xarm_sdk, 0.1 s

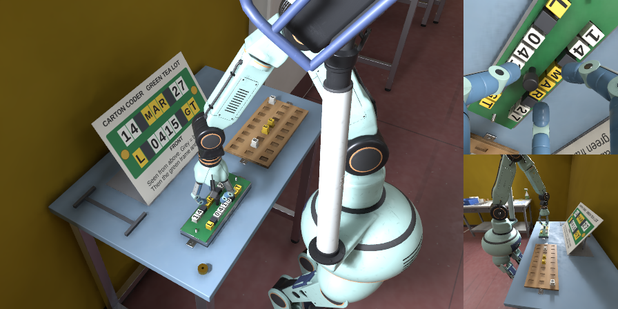R 252 258 84, 0 -2 -100, 95 32 0, 44, tips 0 -30 146, 26 15 146, -26 15 146. Base. Camera -329 809 1049, 48 -52 -71, -74 -68 0
arm.set_servo_cartesian([252.3, 257.9, 83.8, -179.8, 1.4, 108.9])
arm.set_gripper_position(263)
arm.move_thumb(0.0, -30.0, 146.4)
arm.move_index(25.9, 15.4, 146.0)
arm.move_middle(-25.6, 15.1, 145.9)
base.move(0.0, 0.0, 0.0)

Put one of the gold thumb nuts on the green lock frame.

arm.set_servo_cartesian([250.6, 302.6, 85.8, -179.2, 1.0, 127.9])
arm.set_gripper_position(266)
arm.move_thumb(0.0, -29.8, 146.2)
arm.move_index(26.6, 15.6, 146.2)
arm.move_middle(-27.0, 15.6, 145.9)
